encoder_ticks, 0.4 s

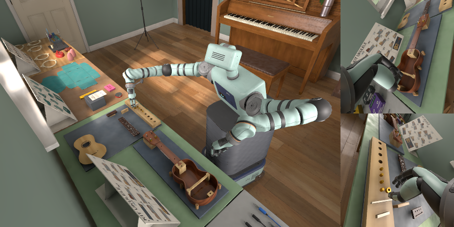R joints 69 67 -26 67 130 -98 -24, 647 -356 72, 0 0 -100, 45 90 0, 21, tips 12 22 104, 20 56 105, 6 56 106. L joints 61 131 -36 124 135 -51 17, 472 354 203, 0 0 -100, -94 35 0, 0, tips 18 -37 68, 15 -41 105, 5 -37 62. Torso joints 90. Base. Camera 885 831 1003, -29 -69 -66, -90 44 -7
2837,2806,1752,2811,3531,929,1778,21,12,22,104,20,56,105,6,56,106,2743,3539,1641,3456,3589,1471,2236,0,18,-37,68,15,-41,105,5,-37,62,90,0,0,2048

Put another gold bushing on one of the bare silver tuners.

2812,2789,1756,2808,3507,955,1752,21,12,23,105,20,56,105,6,56,106,2744,3540,1640,3456,3589,1471,2236,0,19,-37,68,14,-41,105,5,-37,62,90,0,0,2048
